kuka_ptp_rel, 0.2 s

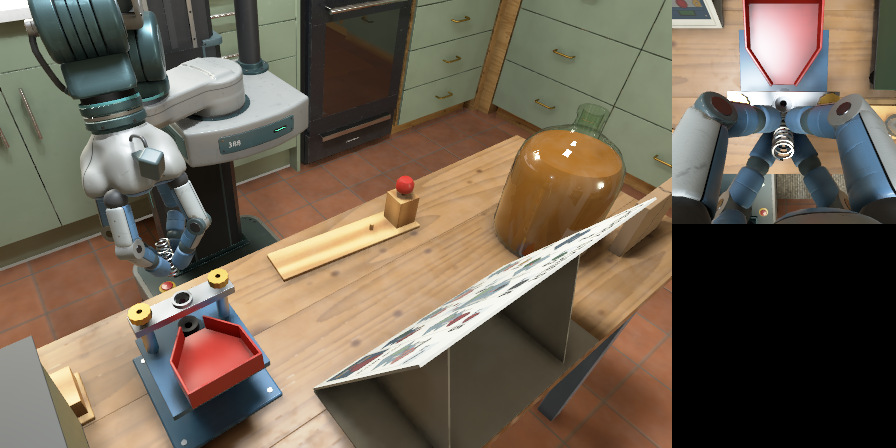R joints 75 -52 11 106 -10 45 122, 513 -288 947, 34 -1 -94, -68 -69 -24, 12, tips 0 -16 155, 15 0 155, 0 15 155, -16 0 155. Torso joints 517. Base. Camera 931 -387 1354, -57 49 -66, 62 78 5

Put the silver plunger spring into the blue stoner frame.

PTP_REL {A1 -1.03, A2 0.56, A3 2.68, A4 -0.12, A5 0.62, A6 -2.53, A7 -0.30}
GRIP(0.0)
